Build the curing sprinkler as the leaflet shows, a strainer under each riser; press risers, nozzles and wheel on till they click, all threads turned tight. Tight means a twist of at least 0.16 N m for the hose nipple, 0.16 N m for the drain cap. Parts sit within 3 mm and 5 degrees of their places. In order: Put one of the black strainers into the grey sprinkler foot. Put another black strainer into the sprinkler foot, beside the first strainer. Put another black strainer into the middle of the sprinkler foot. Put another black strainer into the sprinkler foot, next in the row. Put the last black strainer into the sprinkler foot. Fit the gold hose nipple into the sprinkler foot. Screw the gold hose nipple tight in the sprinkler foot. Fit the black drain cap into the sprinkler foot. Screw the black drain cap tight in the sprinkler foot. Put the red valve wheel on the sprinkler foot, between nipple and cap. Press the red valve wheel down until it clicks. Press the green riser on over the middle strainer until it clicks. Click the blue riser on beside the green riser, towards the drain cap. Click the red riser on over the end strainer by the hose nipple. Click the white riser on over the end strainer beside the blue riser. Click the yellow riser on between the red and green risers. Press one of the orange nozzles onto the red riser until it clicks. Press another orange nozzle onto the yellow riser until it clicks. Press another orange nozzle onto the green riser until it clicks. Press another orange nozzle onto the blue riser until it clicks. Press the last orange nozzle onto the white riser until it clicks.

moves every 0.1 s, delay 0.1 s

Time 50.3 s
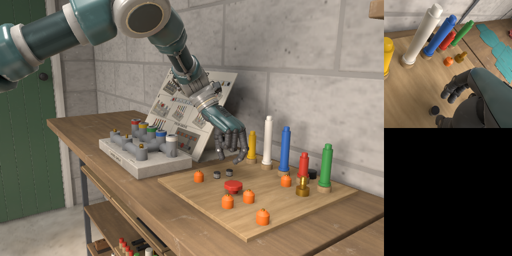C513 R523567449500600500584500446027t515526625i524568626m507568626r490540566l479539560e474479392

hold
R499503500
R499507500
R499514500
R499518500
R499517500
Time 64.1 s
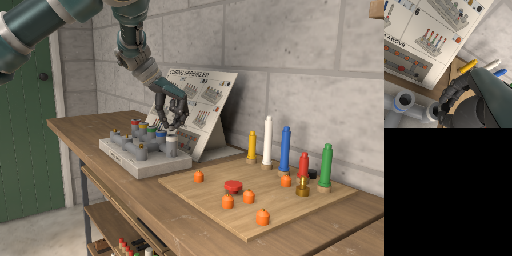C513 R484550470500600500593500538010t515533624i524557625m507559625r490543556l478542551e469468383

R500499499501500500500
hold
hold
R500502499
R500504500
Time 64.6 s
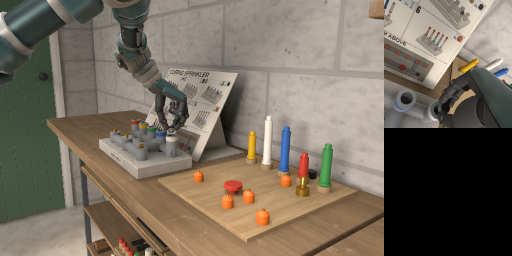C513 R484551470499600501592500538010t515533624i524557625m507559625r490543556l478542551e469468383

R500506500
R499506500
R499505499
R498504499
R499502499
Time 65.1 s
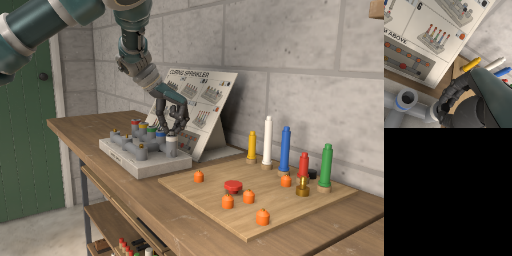C513 R484553470499600501593500538010t515533624i524557625m507559625r490543556l478542551e470469384

hold
hold
hold
Rt501505499i499498500m499496499
Rt500501500i500499500m500499500
Rt500499500i500501500m500501500
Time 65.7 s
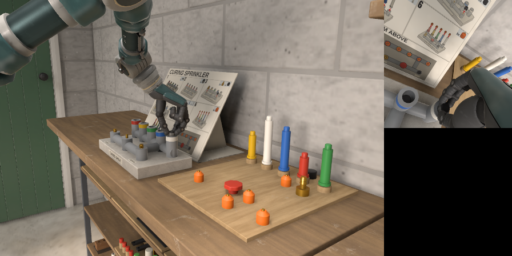C513 R484554470499600501592500538011t515533624i524557625m507559625r490543556l478542551e470469384

Rt500499500i500502500m500502500
Rt500498500i500503500m500503500
Rt500498500i500503500m500503500
Rt500492500i500510500m500509500r500499504l500498502
Rt500489500i500513500m500511500l500499503
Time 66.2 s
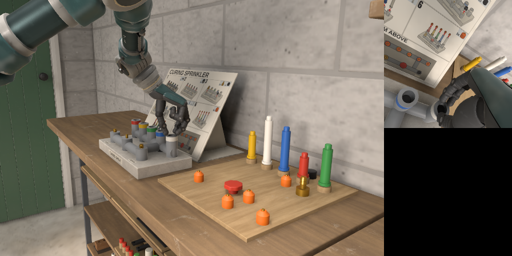C513 R484554470499600501593500538017t515530624i524560625m507563626r490543556l478542551e470469384

Rt500492500r500498507l501498505
Rl500499504
Ri500502500r500500503l500500502
Rr500500502l500500502
Rr500500502
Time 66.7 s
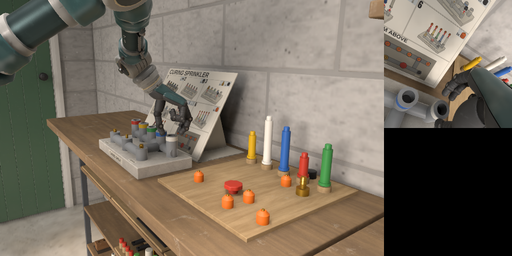C513 R484554470499600501593500538039t515520624i524574625m507574626r490541564l478540557e470469384

Rl500500502
Rr500500501
Rl501500501
R499497499l501499501
R500492499
R506488495500501500500
R517486487500503500500
R530488478500506500500
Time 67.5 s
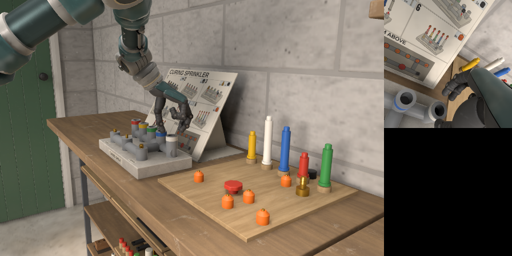C513 R485552469499600500593500538039t515520624i524574625m507574626r490541566l479539560e469468383

R540490472500509500500
R545492470500512500500
R547494469500514499500
R546496469500516499500
R546497468500517499500
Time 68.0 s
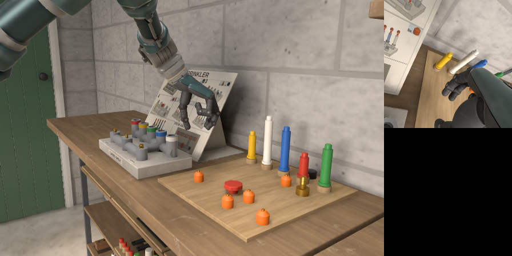C513 R505547457499600501598501522039t515520624i524574625m507574626r490541566l479539560e467465375

R546498468500517500500e505507497
R547499468499518500500
R547501469499518500500
R546502469500518499500
R546504469500518499500
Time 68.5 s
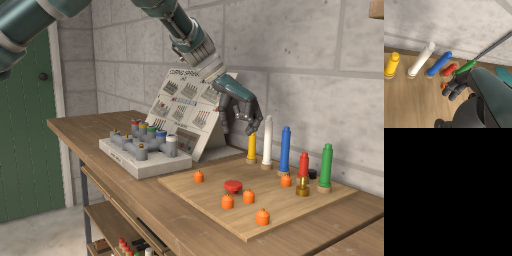C513 R529547441499600501600501491039t515520624i524574625m507574626r490541566l479539560e468467373

R545506469500517499500
R545511470499515499500
R544515471500514499500
R538521475500512499500
R528526481500509499500
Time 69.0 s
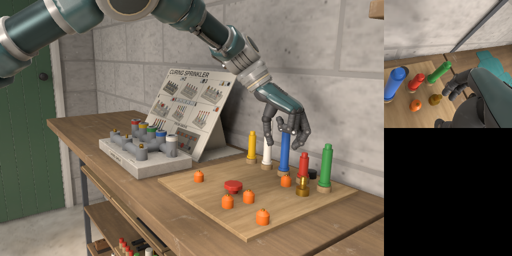C513 R553552426499600501593501464039t515520624i524574625m507574626r490541566l479539560e473475378

R517526488499506499500
R507520494
R501511498500502499500
R499504500
hold
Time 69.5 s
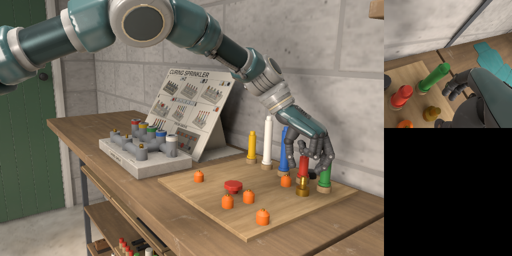C513 R562562420500600501589500454039t515520624i524574625m507574626r490541566l479539560e477483382

hold
hold
hold
R498499500
R497499500
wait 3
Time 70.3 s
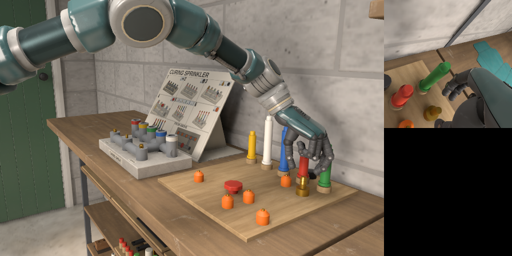C513 R562563420500600501589500454039t515520624i524574625m507574626r490541566l479539560e477483383

R498505501
R498512501e505513504
R498523500
R498529500499500501500
R498527500
R498518501
